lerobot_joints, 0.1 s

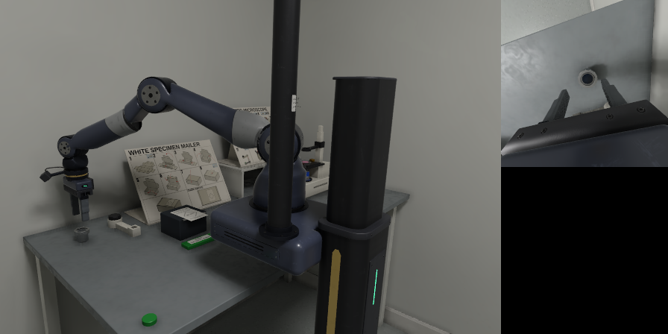R joints -29 76 37 0 66 -61, 623 315 856, 0 -1 -100, 100 0 0, 64. Torso joints 571. Base. Camera -495 728 1265, 66 -72 -22, -74 -68 2
{"j1.pos": -29.3, "j2.pos": 76.2, "j3.pos": 37.2, "j4.pos": -0.4, "j5.pos": 66.5, "j6.pos": -60.5, "grip.pos": 58, "t1.pos": 570.7, "forward.pos": 0.0, "left.pos": 0.0, "turn_left.pos": 0.0}

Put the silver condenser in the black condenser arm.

{"j1.pos": -29.2, "j2.pos": 77.0, "j3.pos": 36.5, "j4.pos": -0.4, "j5.pos": 66.4, "j6.pos": -60.6, "grip.pos": 58, "t1.pos": 570.5, "forward.pos": 0.0, "left.pos": 0.0, "turn_left.pos": 0.0}
